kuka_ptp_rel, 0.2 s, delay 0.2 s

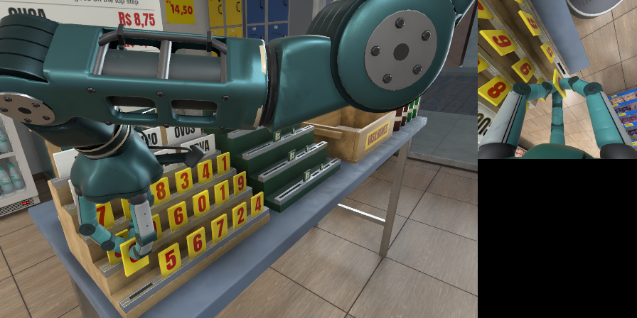R joints -45 21 75 -42 -104 -78, 425 235 109, 7 0 -100, -44 90 -3, 0, tips 0 -6 148, 11 6 151, -6 3 148. Torso joints 835. Camera 113 376 354, 60 -71 -38, -77 -63 -3

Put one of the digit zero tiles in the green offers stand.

PTP_REL {A1 4.62, A2 -4.76, A3 9.24, A4 -0.84, A5 -0.13, A6 -6.67}
GRIP(28.9)
